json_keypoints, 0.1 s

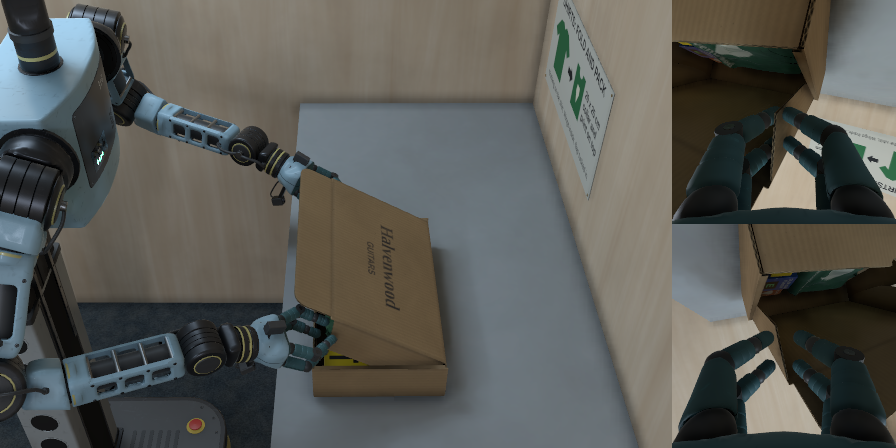R 482 -200 158, 84 40 -36, -34 91 23, 20, tips 19 -18 131, 19 18 131, -19 18 131, -19 -18 131. L 513 187 143, 84 -40 -36, 33 92 -23, 0, tips 18 5 131, 19 -9 131, -19 -8 131, -19 6 130. Base. Camera 515 -1126 1222, 0 75 -66, 100 -1 -1
{"right": {"points": [380.9, -248.4, 201.5, 488.6, -218.1, 153.9, 475.3, -182.0, 163.1], "thumb": [18.5, -17.9, 130.9], "index": [18.6, 17.8, 131.2], "middle": [-18.6, 17.9, 131.3], "ring": [-18.6, -17.7, 131.1]}, "left": {"points": [411.7, 234.9, 186.3, 516.4, 196.5, 140.8, 509.8, 178.2, 145.4], "thumb": [18.4, 5.1, 130.5], "index": [18.6, -9.1, 131.3], "middle": [-18.6, -8.4, 131.1], "ring": [-18.6, 6.0, 129.9]}, "base": [0.0, 0.0, 0.000]}

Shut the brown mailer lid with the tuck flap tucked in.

{"right": {"points": [368.0, -252.4, 213.4, 472.4, -219.8, 160.3, 460.1, -184.1, 172.9], "thumb": [18.5, -17.4, 131.2], "index": [18.6, 18.4, 131.2], "middle": [-18.6, 18.5, 131.3], "ring": [-18.6, -18.3, 131.1]}, "left": {"points": [411.8, 234.7, 185.9, 516.5, 195.9, 140.7, 509.8, 177.6, 145.4], "thumb": [18.5, -2.0, 128.0], "index": [19.6, 10.9, 119.5], "middle": [-18.6, 10.4, 120.3], "ring": [-17.6, -3.0, 126.0]}}
